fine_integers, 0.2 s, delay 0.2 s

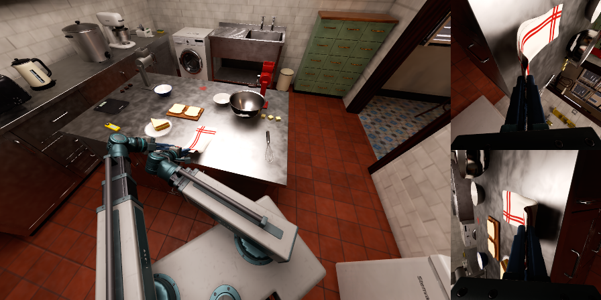R 538 -107 133, 52 -58 -63, -44 45 -78, 3. L 602 -42 135, 6 -78 -62, 52 -51 69, 3. Camera 28 -37 738, 54 -31 -78, -49 -87 0
53849,-10680,13280,-9653,24126,-11690,276,60166,-4235,13471,21571,6354,-2306,271

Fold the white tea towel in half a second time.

53919,-10687,17017,-9696,24270,-11484,37,60113,-4251,17179,21760,6407,-2262,12
